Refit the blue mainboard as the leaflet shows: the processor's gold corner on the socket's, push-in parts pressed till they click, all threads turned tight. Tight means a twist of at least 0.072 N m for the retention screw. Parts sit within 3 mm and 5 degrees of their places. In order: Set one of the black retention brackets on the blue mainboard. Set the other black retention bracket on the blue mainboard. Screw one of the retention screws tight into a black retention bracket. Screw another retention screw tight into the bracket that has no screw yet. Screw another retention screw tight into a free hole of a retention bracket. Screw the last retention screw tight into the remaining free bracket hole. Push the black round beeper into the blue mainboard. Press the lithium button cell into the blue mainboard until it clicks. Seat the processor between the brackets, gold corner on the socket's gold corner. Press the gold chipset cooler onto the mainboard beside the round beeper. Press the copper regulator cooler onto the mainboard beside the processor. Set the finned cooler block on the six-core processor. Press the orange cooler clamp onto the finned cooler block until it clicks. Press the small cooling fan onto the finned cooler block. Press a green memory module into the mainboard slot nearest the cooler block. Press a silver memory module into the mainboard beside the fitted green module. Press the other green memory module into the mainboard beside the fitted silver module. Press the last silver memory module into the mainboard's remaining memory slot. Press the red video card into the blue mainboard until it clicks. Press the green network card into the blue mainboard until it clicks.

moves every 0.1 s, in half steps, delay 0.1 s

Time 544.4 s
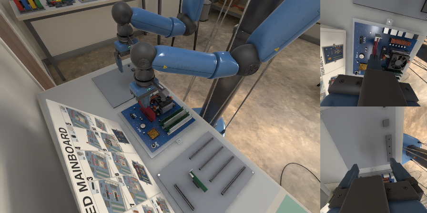C552 R472612400500600500579500562094e540575436 L493619345497600504579500562001e574566350

L502502499501500502500
hold
L500498500
hold
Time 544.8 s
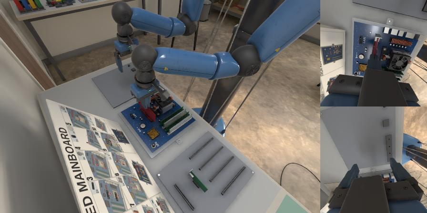C552 R472612400500600500579500562094e540575436 L493619345496600504579500562001e575567350

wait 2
L498504501
L498508501
L499508503502500499500
L501506502
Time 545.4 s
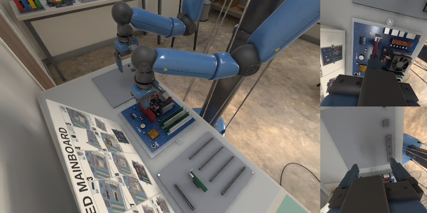C552 R472612400500600500579500562094e540575436 L493621345496600505579500562001e574566350

L503504497
hold
L502500499497500497500
L501502502494500496500
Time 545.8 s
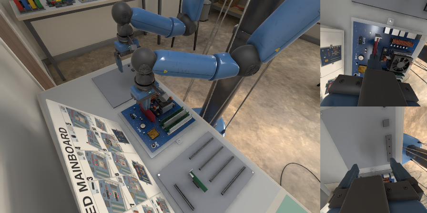C552 R472612400500600500579500562094e540575436 L493621345497600504579500562001e574566350

L499502503494500496500
L499504503494500496500
L501510502497500497500
L503516501
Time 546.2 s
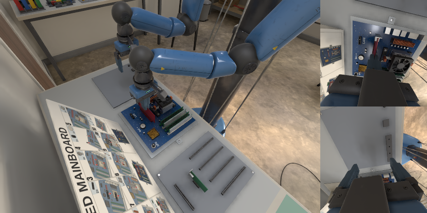C552 R471612400500600500579500562094e540575436 L493623345500600500579500562001e573566351

L503518501
L504526500
L504532500
L504538500
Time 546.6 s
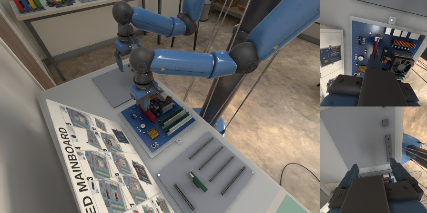C552 R472611401499600500579501562094e540575436 L493623345499600500579501562001e572565351

L504538500
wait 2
L504524500
L503512501
L503504501
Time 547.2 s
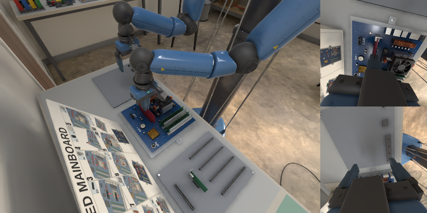C552 R472611401499600500579501562094e540575436 L492623345499600500579501562001e572565351

L501498502
L501496502
hold
hold
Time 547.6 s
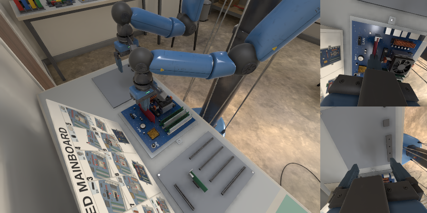C552 R471612400500600500579500562094e540575436 L492623345500600500579500562001e572566351

hold
L500498500
hold
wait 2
L501498502500500500510
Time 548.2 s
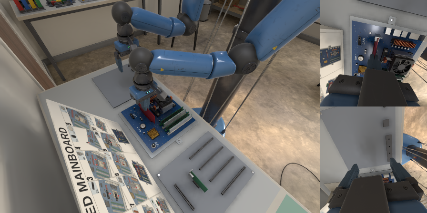C552 R472612400500600500579500562094e540575436 L492623345500600500579500562001e572566351

hold
hold
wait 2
L502500499
L502500499
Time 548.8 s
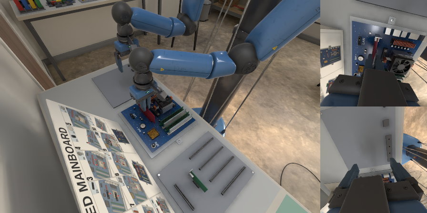C552 R472612400500600500579500562094e540575436 L492623346500600500579500562010e572566351

L500486500
L500468500
L507462490
L517464475500500500503
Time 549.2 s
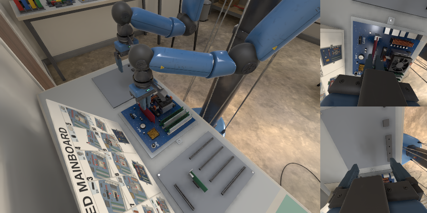C552 R472612400500600500579500562094e540575436 L493619345500600500579500562010e573566351

L532478453
L546492431
L556500419
L559500415
